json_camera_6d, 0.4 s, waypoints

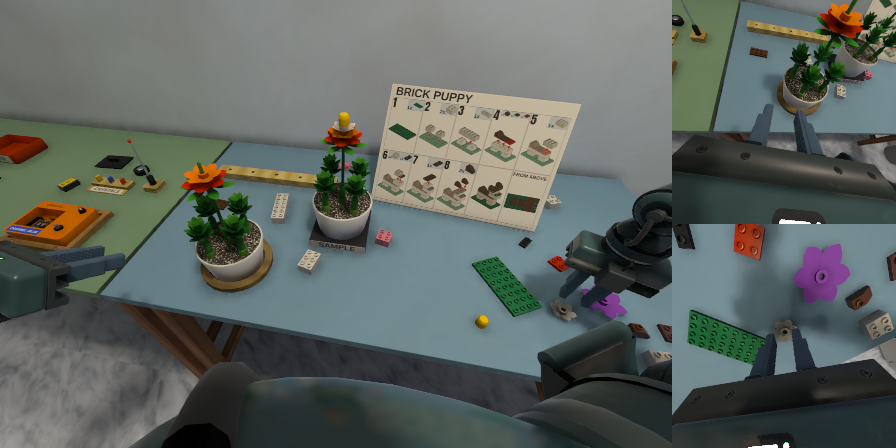R 431 127 505, 0 70 71, 83 40 -40, 23. L -329 48 401, 28 -9 95, 94 24 -25, 30. Base. Head -19 45. Camera 498, 0 -71 -71
{"right": {"position": [0.431, 0.127, 0.505], "rotation": [0.564, -0.587, 0.581, 0.826, 0.399, -0.398], "gripper": 0.023}, "left": {"position": [-0.329, 0.048, 0.401], "rotation": [0.207, -0.966, -0.155, 0.937, 0.242, -0.253], "gripper": 0.030}, "base": [0.000, 0.000, 0.000], "head": [-0.334, 0.786]}

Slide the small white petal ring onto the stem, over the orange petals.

{"right": {"position": [0.426, 0.153, 0.523], "rotation": [0.571, -0.583, 0.578, 0.821, 0.404, -0.404], "gripper": 0.023}, "left": {"position": [-0.329, 0.048, 0.401], "rotation": [0.207, -0.966, -0.155, 0.937, 0.242, -0.253], "gripper": 0.030}, "base": [0.000, 0.000, 0.000], "head": [-0.333, 0.786]}
